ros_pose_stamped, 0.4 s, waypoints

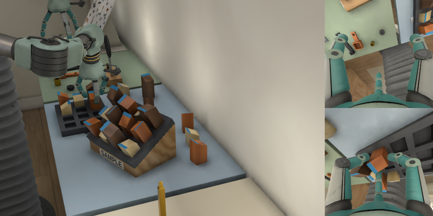R 448 -255 71, 3 21 -98, -94 -33 -11, 49, tips 0 -33 147, 27 16 146, -28 16 147. L 446 34 241, 0 0 -100, 0 -100 0, 142, tips 0 82 147, 71 -41 147, -71 -41 147. Base. Camera 5 -1627 681, 42 80 -43, 87 -48 -5
right_pose: {position: {x: 0.4481, y: -0.2548, z: 0.0711}, orientation: {x: -0.815, y: 0.569, z: 0.048, w: 0.098}}
right_gripper: {position: 0.0490}
right_thumb: {thumb_x: 0.0000, thumb_y: -0.0331, thumb_z: 0.1466}
right_index: {index_x: 0.0274, index_y: 0.0158, index_z: 0.1464}
right_middle: {middle_x: -0.0285, middle_y: 0.0162, middle_z: 0.1466}
left_pose: {position: {x: 0.4459, y: 0.0338, z: 0.2408}, orientation: {x: -1.000, y: 0.000, z: 0.001, w: 0.001}}
left_gripper: {position: 0.1421}
left_thumb: {thumb_x: 0.0000, thumb_y: 0.0820, thumb_z: 0.1466}
left_index: {index_x: 0.0711, index_y: -0.0411, index_z: 0.1465}
left_middle: {middle_x: -0.0711, middle_y: -0.0410, middle_z: 0.1465}
base: {forward: 0.0000, left: 0.0000, turn_left: 0.000}

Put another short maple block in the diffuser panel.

right_pose: {position: {x: 0.4494, y: -0.2550, z: 0.0945}, orientation: {x: -0.815, y: 0.570, z: 0.048, w: 0.097}}
right_gripper: {position: 0.0498}
right_thumb: {thumb_x: 0.0000, thumb_y: -0.0333, thumb_z: 0.1466}
right_index: {index_x: 0.0282, index_y: 0.0164, index_z: 0.1465}
right_middle: {middle_x: -0.0279, middle_y: 0.0159, middle_z: 0.1467}
left_pose: {position: {x: 0.4458, y: 0.0338, z: 0.2408}, orientation: {x: -1.000, y: 0.000, z: 0.001, w: 0.001}}
